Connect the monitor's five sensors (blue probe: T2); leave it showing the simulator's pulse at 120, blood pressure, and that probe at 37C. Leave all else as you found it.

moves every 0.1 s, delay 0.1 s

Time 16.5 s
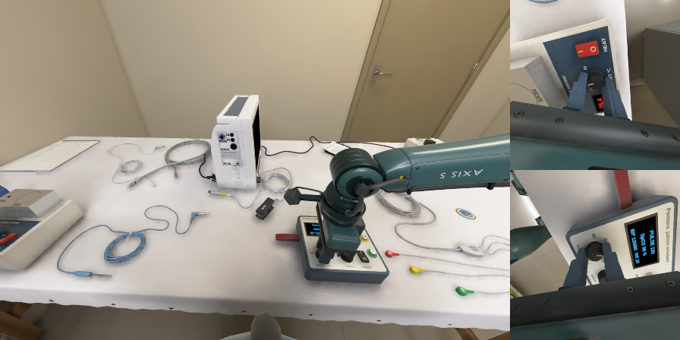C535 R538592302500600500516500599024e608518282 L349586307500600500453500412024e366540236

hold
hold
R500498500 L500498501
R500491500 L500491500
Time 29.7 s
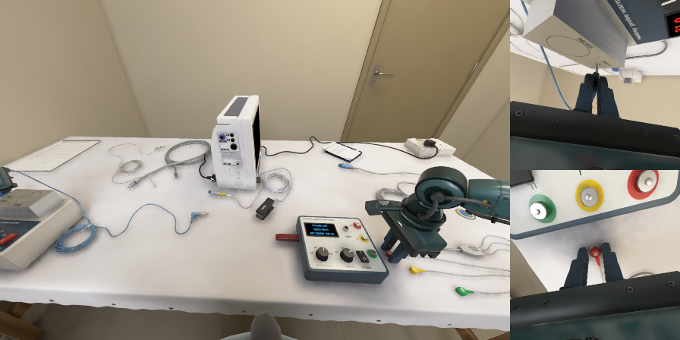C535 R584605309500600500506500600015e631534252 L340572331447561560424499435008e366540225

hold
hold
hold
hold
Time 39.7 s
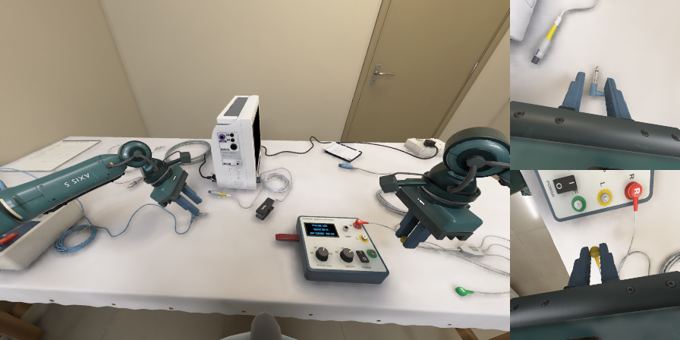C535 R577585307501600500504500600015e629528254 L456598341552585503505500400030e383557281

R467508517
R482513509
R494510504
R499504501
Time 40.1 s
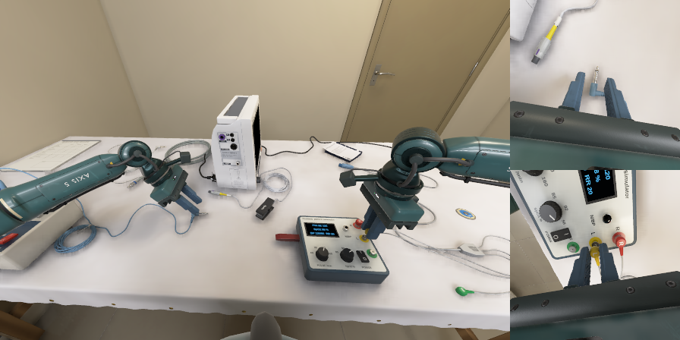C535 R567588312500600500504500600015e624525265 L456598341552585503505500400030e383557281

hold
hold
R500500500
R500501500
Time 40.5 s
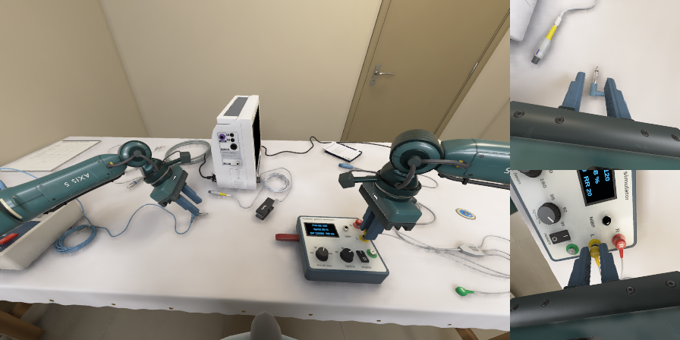C535 R567589312500600500504500600015e624526264 L456598341552585503505500400030e383557281

R500504500
R501508500
R501510500
R501511500
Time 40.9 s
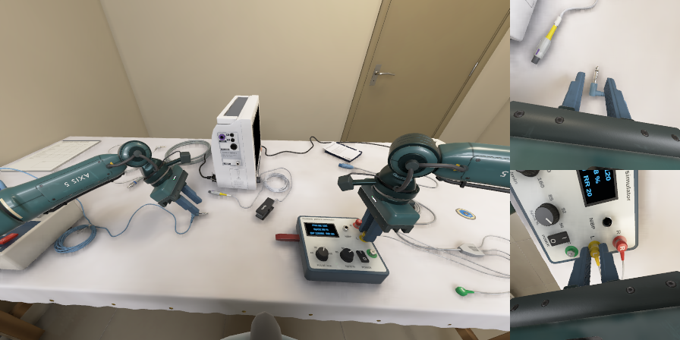C535 R567591313500600501504499600015e625527265 L456598341552585503505500400030e384557281

R501514500
R501516500
R501517500
hold
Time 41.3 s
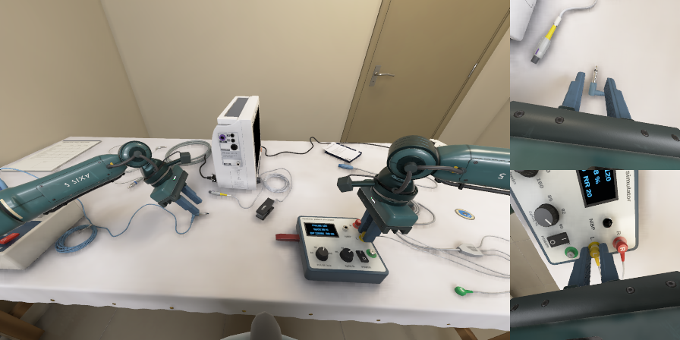C535 R567591313500600501504499600015e625527266 L457598342552585503505500400030e384557282

hold
R501511500
R501506500
R500502500
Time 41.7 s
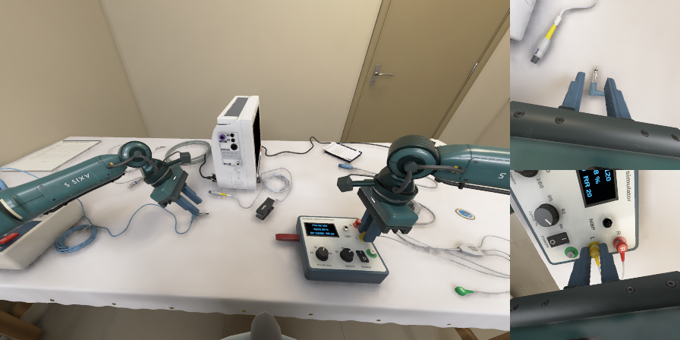C535 R567591313500600501504499600015e625527265 L456598341552585503505500400030e384557281

R500499500
R500498500
hold
hold
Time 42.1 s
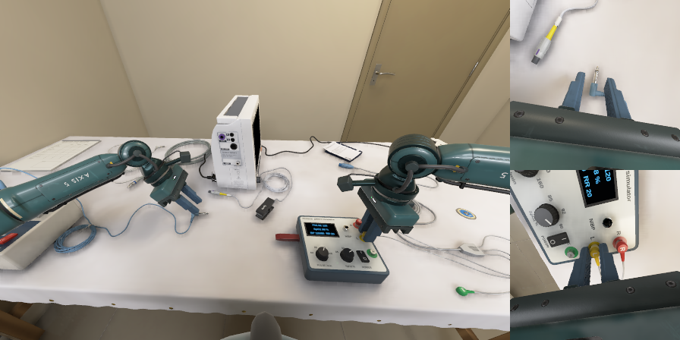C535 R567591312500600501504499600015e624527265 L456597341552585503505500400030e383557281

R500500500500500500500
hold
hold
hold
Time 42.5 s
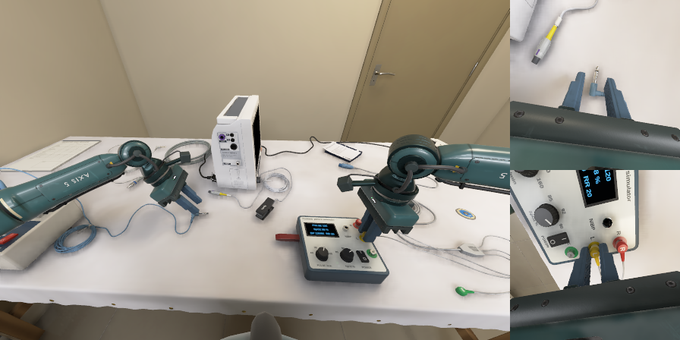C535 R567591313500600501504499600015e624527265 L456597341552585503505500400030e383557281

R500500500500500500511
hold
hold
hold
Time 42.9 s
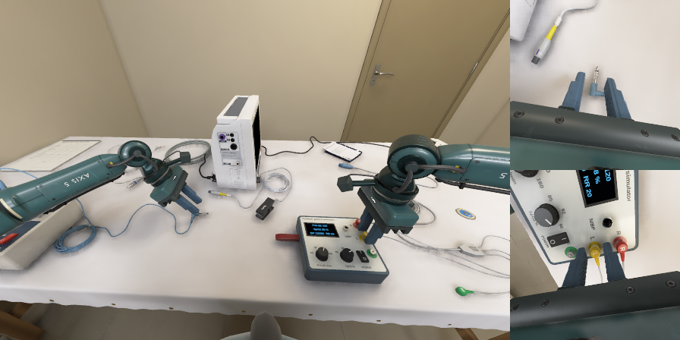C535 R567591313500600501504499600026e624527265 L456598341552585503505500400030e383557281

R501495499
R503483498499500500500
R512478493499499500509
R532488482500498500500
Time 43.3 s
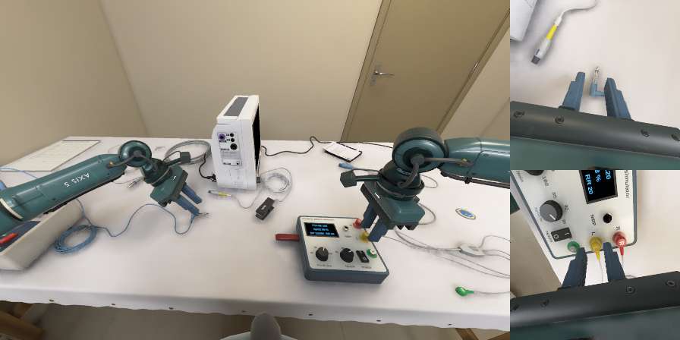C535 R569585311500600500504500600030e626526262 L456598341552585503505500400030e384557281

R547501472500497500500
R553507468500497500500
R554508467500497500500
R554507467499496500500
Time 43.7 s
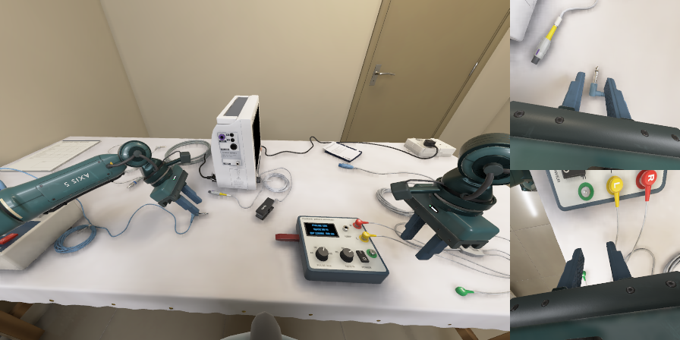C535 R591586298499600501499499600035e635537237 L456598341552585503505500400030e383557281

R550510469499496499500
R540516476
R526520484500499499500e496519472
R513522492
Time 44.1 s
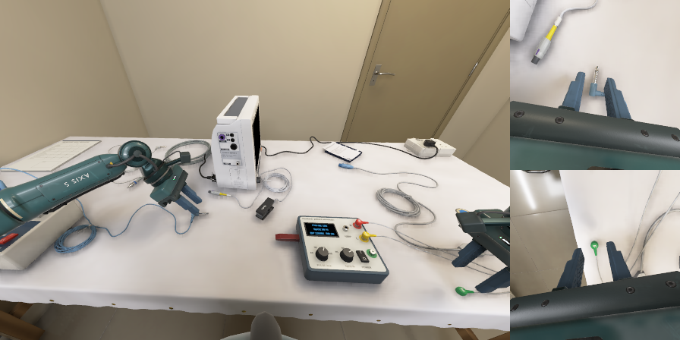C535 R608593288500600500496500600035e635548218 L456598341552585503505500400030e383557281

R504519498
R500510499
R500503500
hold
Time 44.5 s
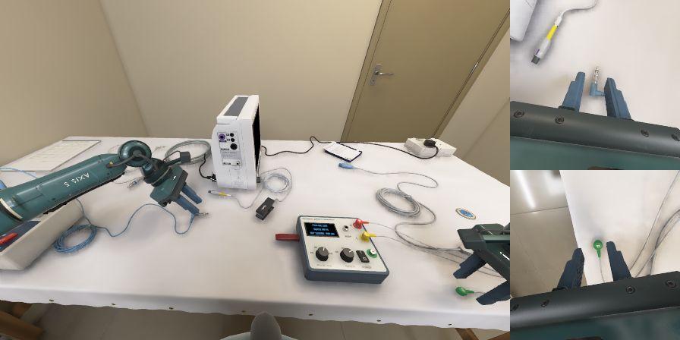C535 R609598287500600500495500600035e634549216 L456597341552585503505500400030e383557281

hold
hold
R501506502500504500500
R502512503500508500500
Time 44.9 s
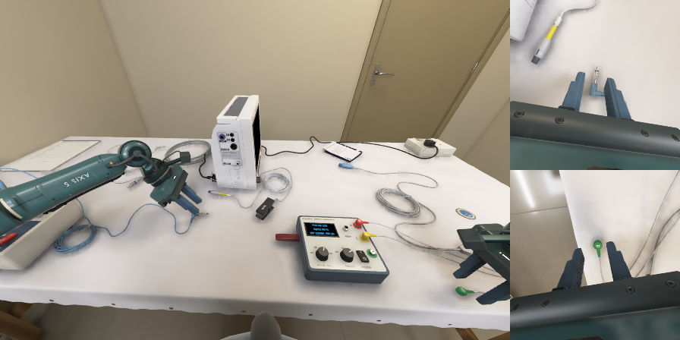C535 R609599288500600500499500600035e634549216 L456597341552585503505500400030e383557281

R501515503500507500500
R501515501500504500500
R501510500
hold
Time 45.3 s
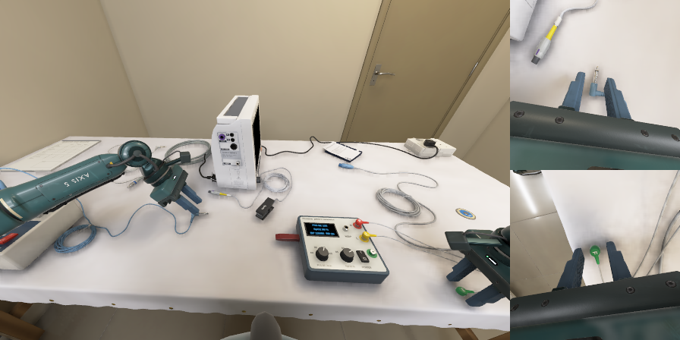C535 R609604288500600500505500600035e634548217 L456597341552585503505500400030e383557281

hold
R500500500500500500466
hold
hold
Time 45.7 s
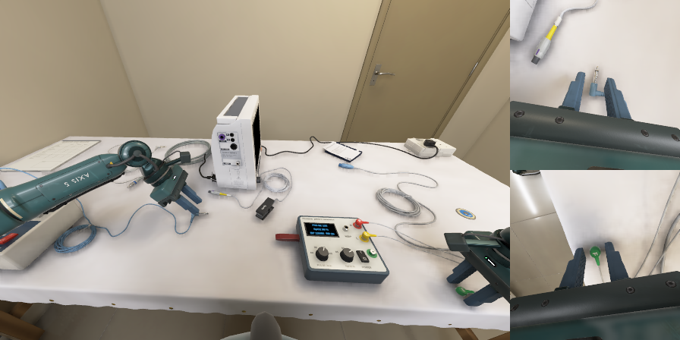C535 R609604288500600500505500600017e634548217 L456597341552585503505500400030e383557281

hold
hold
hold
hold
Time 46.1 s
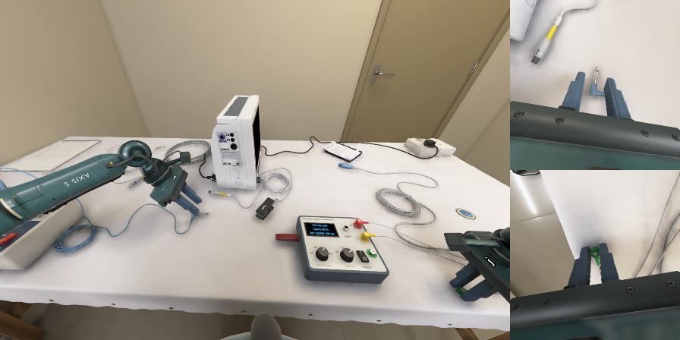C535 R609604288500600500505500600015e634548217 L456597341552585503505500400030e383557281

hold
R500486500
R499471501
R495457502
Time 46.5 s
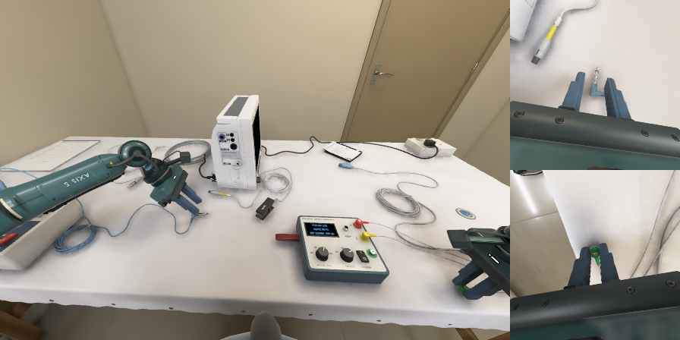C535 R609598288500600500505499600015e634548217 L456597341552585503505500400030e383557281

R488452505
R469466511
R450487517
R440499520
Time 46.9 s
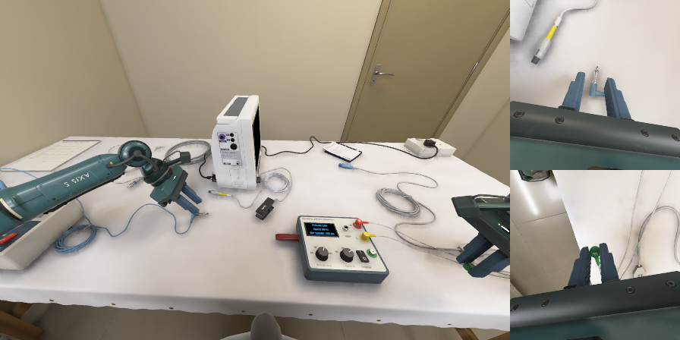C535 R597584293501600500505500600015e635541229 L456597341552585503505500400030e383557281

R439501521e491468557
R441502520
R447502519
R462508513
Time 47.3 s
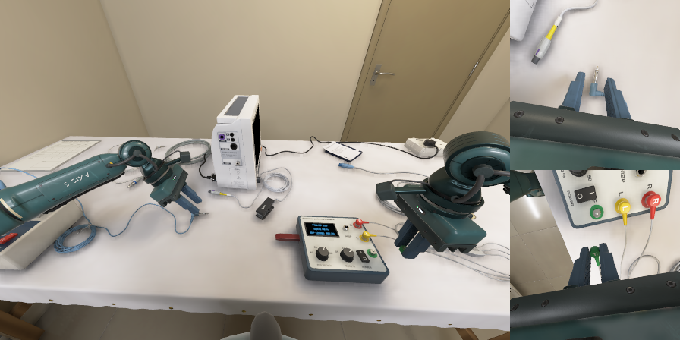C535 R570585302501600500505500600015e630528254 L456597341552585503505500400030e383557281

R479513507
R492510503
hold
hold
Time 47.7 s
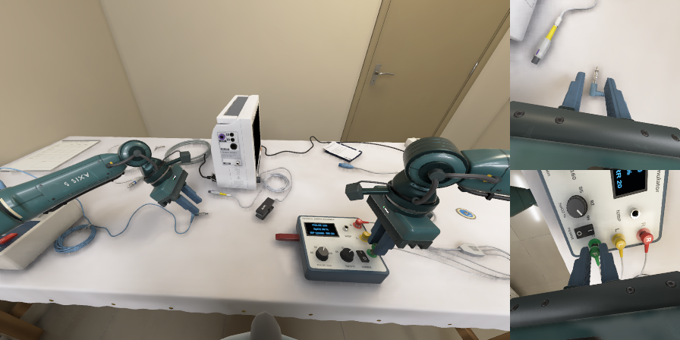C535 R567588303500600500505500600015e627527260 L456597341552585503505500400030e383557281

hold
hold
R500504500
R501508499
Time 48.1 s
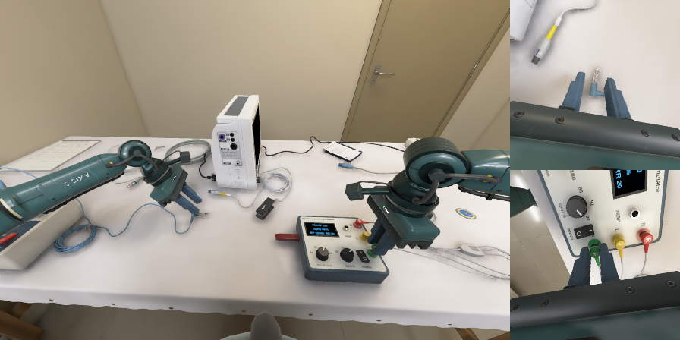C535 R567589303500600500505500600015e627528260 L456597341552585503505500400030e383557281

R501511499
R501511500
R501514500
R501517500
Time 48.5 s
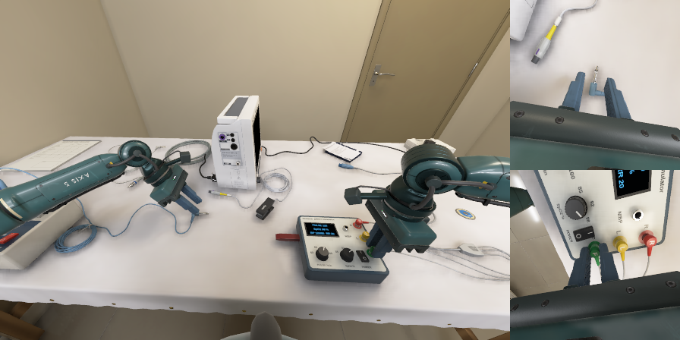C535 R567591303500600501505499600015e628529260 L457597341552585503505500400030e384557281

hold
hold
hold
hold
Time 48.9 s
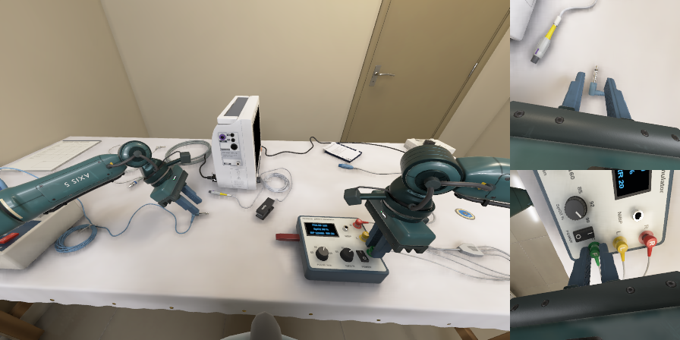C535 R567591304501600501505499600015e628529260 L457597342552585503505500400030e384557282

R501511500
R500506500e499497501
R500502500
R500499500
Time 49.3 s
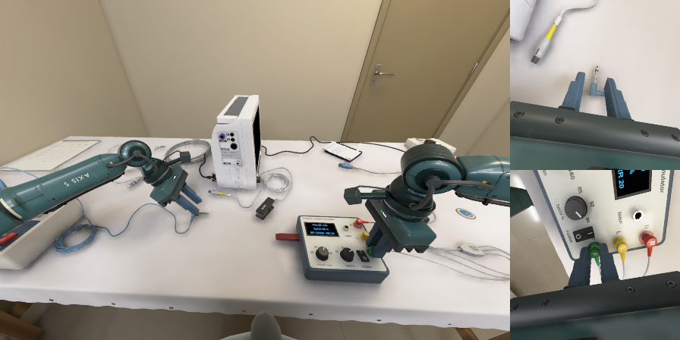C535 R567590303500600501505499600015e627527260 L456597341552585503505500400030e383557281

R500498500
hold
hold
hold
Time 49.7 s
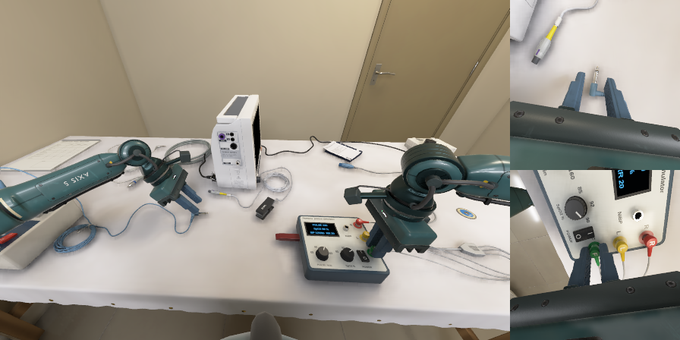C535 R567590303500600500505500600015e627527260 L456597341552585503505500400030e383557281

L500503500
L500505499
L500506499500499500500
L499505499
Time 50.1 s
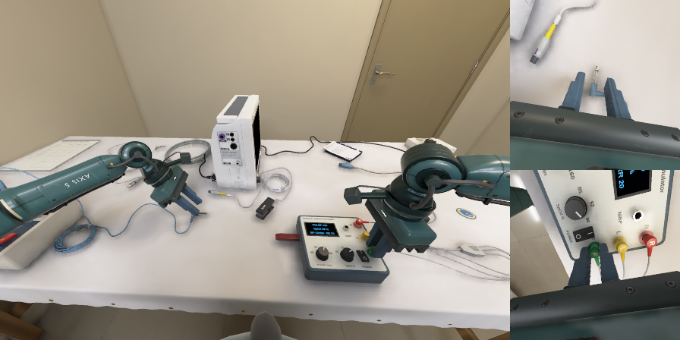C535 R567590303500600500505500600015e627527260 L456599341552585503505500400030e383558281

L499505499
L500505499
L500506499500499500500
L500506499
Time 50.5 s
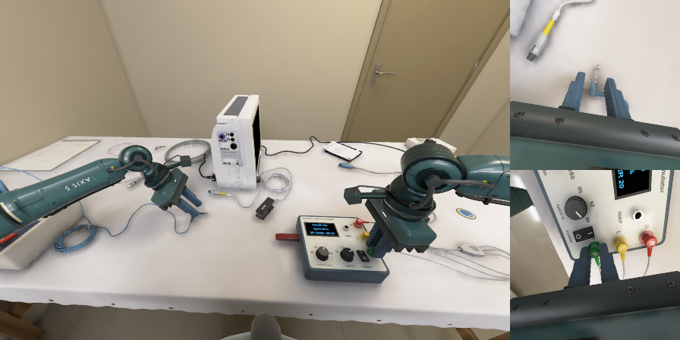C535 R567590303500600500505500600015e627527260 L456601341552585503506500400030e383558280

L500506499
L500505499
L500505500
L500505500
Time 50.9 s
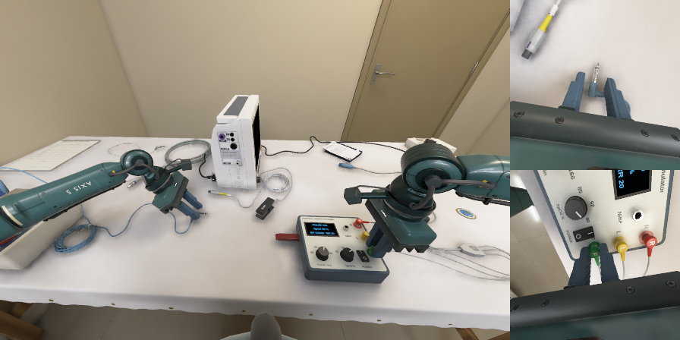C535 R567590303500600500505500600015e627527260 L456603341552585504507500400030e383559280

L500506500
L500506500
R500500500 L500500500
hold
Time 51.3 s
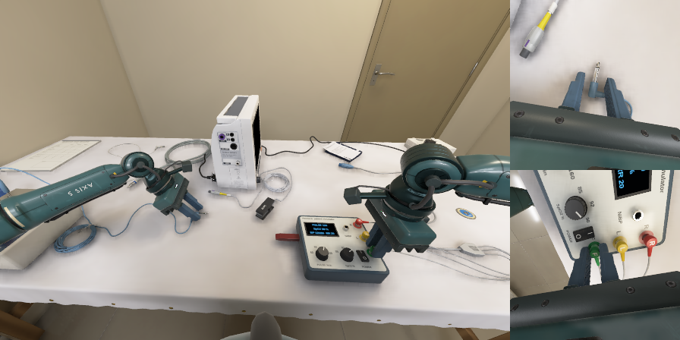C535 R567591303500600500505500600015e627527260 L456604341552585504507500400030e383559280

L500500500
hold
hold
hold
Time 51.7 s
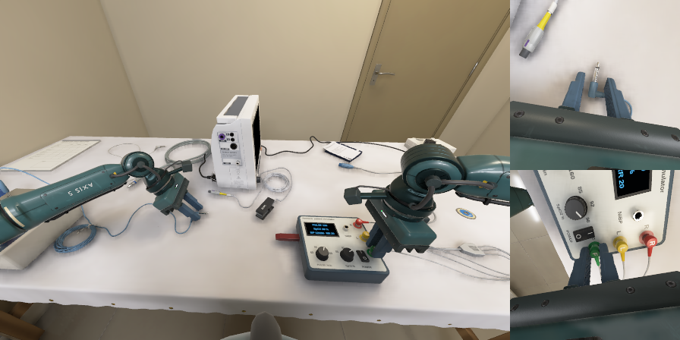C535 R567591303500600500505500600015e627528260 L456604341552585504507500400030e383559280

L500500500500500500470
hold
hold
hold
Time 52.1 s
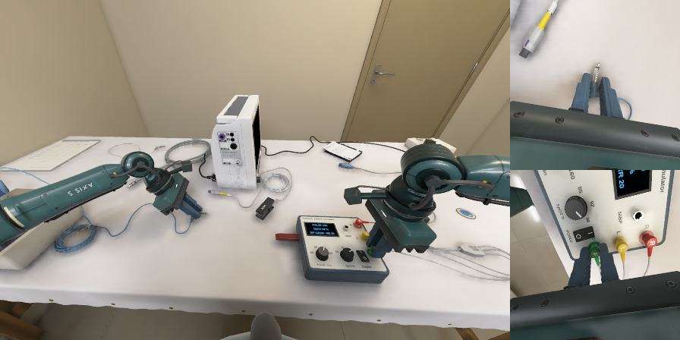C535 R567591303500600500505500600015e627528260 L456604341552585504507500400011e383559280

hold
hold
hold
hold
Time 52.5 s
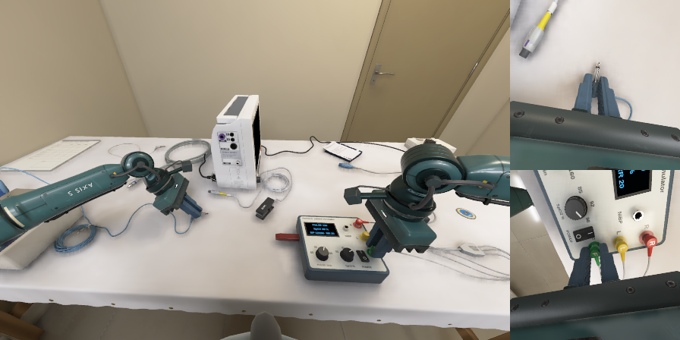C535 R567591303500600500505500600015e627528260 L456604341552585504507500400010e383559280

R500499500500500500511
hold
hold
hold
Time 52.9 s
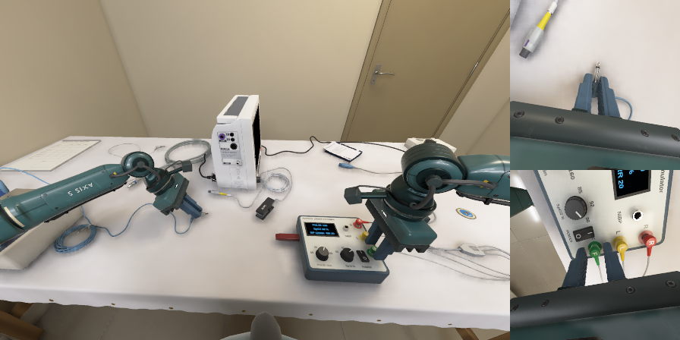C535 R567590303500600501505499600026e627527260 L456604341552585504507500400010e383559280

R500497500 L499497495
R500489500 L498492484500499499500
R500483500 L497490472500497499500
R500484500 L496493463500495500500
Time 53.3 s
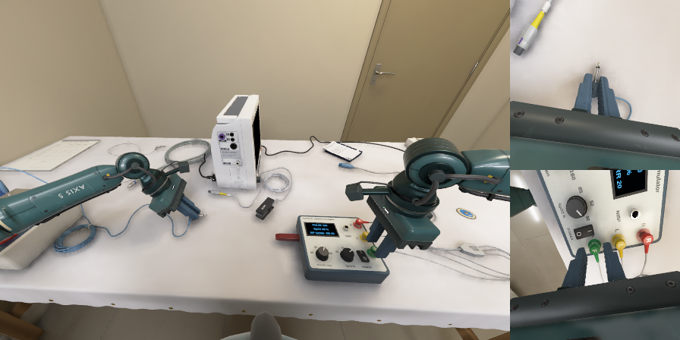C535 R567585303500600501505499600026e627526259 L455601332552585506510500400010e379558275

R500489500 L495497458500494500500
L495499458500494499500
L496503463499495499500
L498507473499497500500
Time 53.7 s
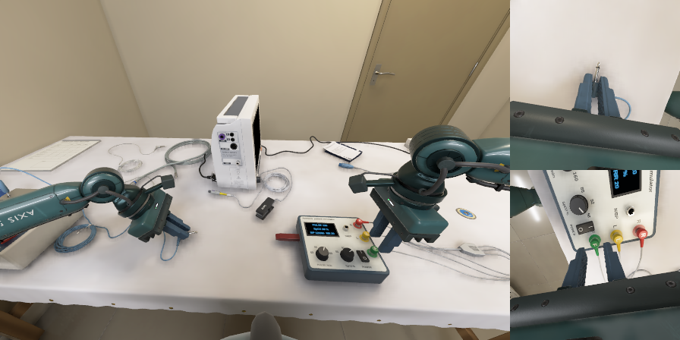C535 R567583303500600500505500600026e627526259 L454601317552585510518501402010e371553261

L499509483
L499505492
hold
hold
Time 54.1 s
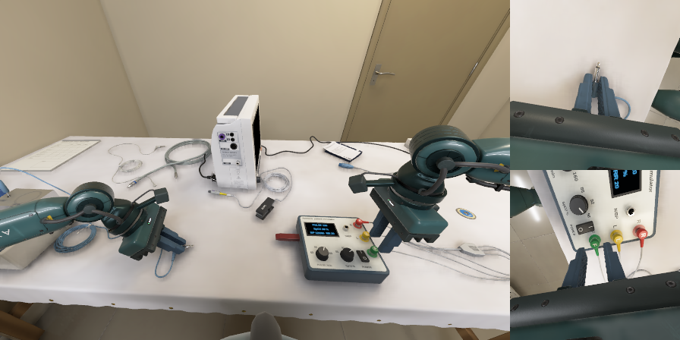C535 R567583303500600500505500600026e627526259 L453603312551585510519500402010e370552257

hold
L500500501500500500520
hold
L500500500
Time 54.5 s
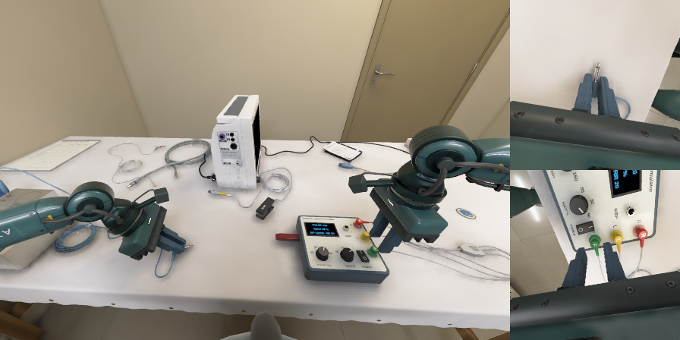C535 R567583303500600500505500600026e627526259 L453604312551585510519500402019e370552257

hold
hold
hold
L500495500
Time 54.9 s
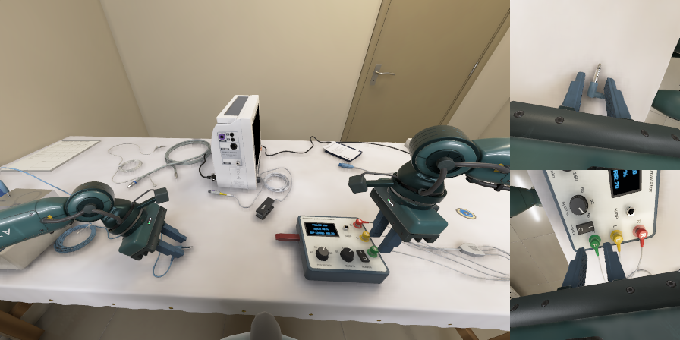C535 R567583303500600500505500600026e627526259 L453603312551585510519500402030e370552257

L501483500500502501500
L506477502500507504526
L515482507500517509500
L522490511500524512500
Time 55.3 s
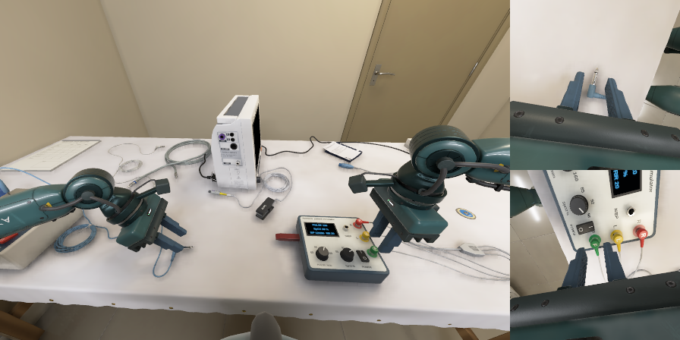C535 R567583303500600500505500600026e627526259 L456596314547588504506501400042e373553265

L525494512501528514500e534507558
L525496512502529515500
L525496514504530515500
L525496515506530513500
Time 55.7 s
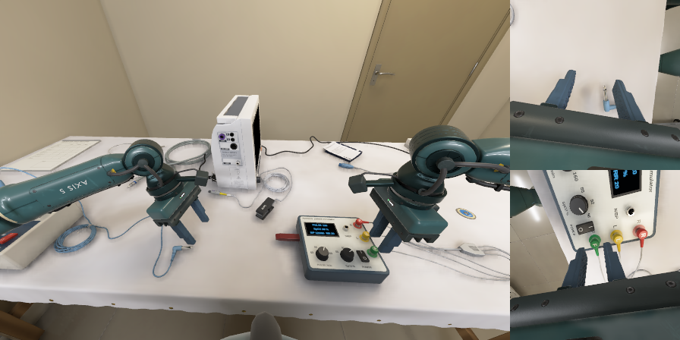C535 R567583303501600500505500600026e627526259 L467594319525596490463500407056e390555289

L526495516507530511500
L528495516507530509500
L529495517506531507500
L529494517505532505500
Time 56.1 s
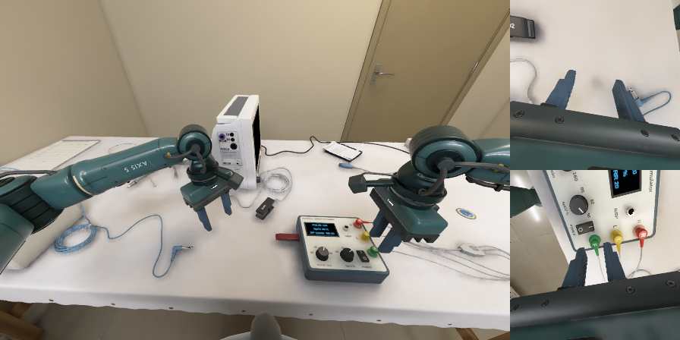C535 R567583303501600500505500600026e627526259 L478592326508599492426500433056e408552302

L530494517504532502500
L531494517502532500500
L531494516499532500500
L531495515497533500500
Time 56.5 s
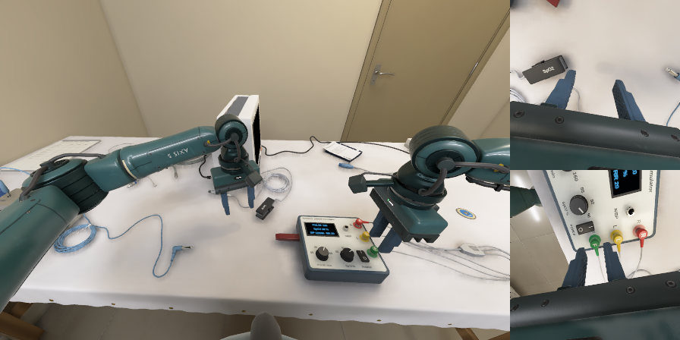C535 R567583303500600500505500600026e627526259 L493589335501599490402500482056e424548309

L530495515496533500500e541482509
L530494515495533500500e543481506
L530493515495532501500
L526500513496528502500
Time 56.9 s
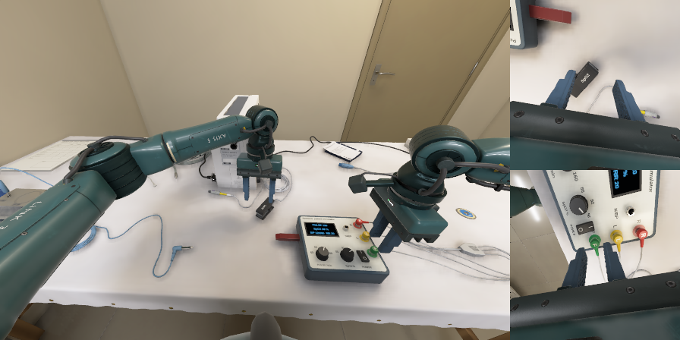C535 R567583303501600500505500600026e627526259 L505586340496599483403500524056e444542312

L519511511497522501500
L511519507498513501500
L505522503500506500500
L501518501
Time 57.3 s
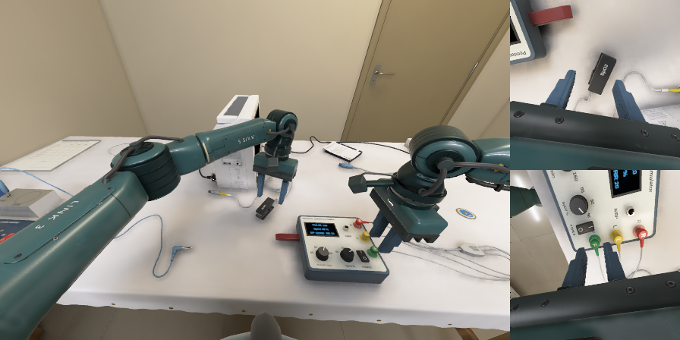C535 R567583303500600500505500600026e627526259 L511593343491598482411500545056e455544311

hold
L500502500
hold
hold
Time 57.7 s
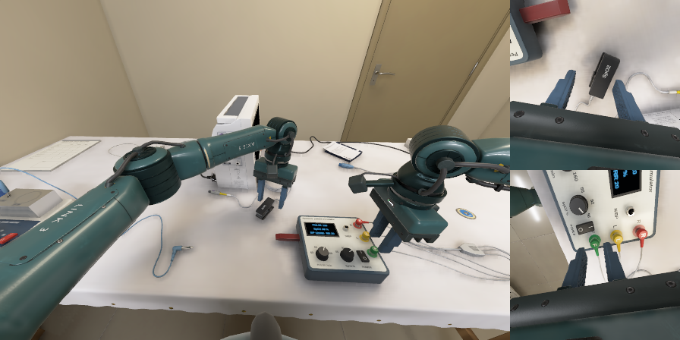C535 R567583303500600500505500600026e627526259 L511595344491598482411500545056e455545311

L498504502502505499500
L495509503504510498500
L494514504505512497500
L494516504505512496500
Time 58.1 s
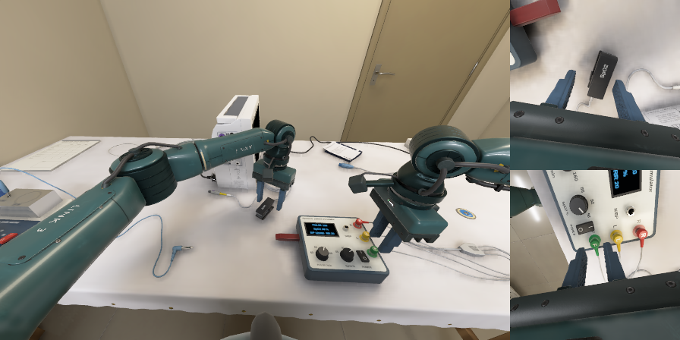C535 R567583303500600500505500600026e627526259 L509599345492599488417500555056e451547311

L496517503504509497500
L498515501
L500509500
hold
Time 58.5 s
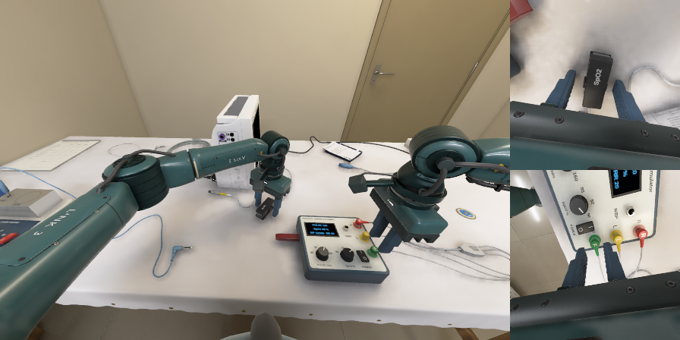C535 R567583303500600500505500600026e627526259 L508605345494599492421500562056e448550311

hold
L500500500500500500464
hold
hold
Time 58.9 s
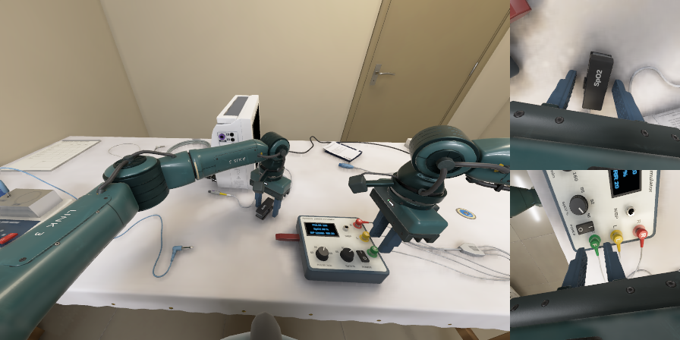C535 R567583303500600500505500600026e627526259 L508605345494599492421500562045e448550311

hold
hold
hold
hold
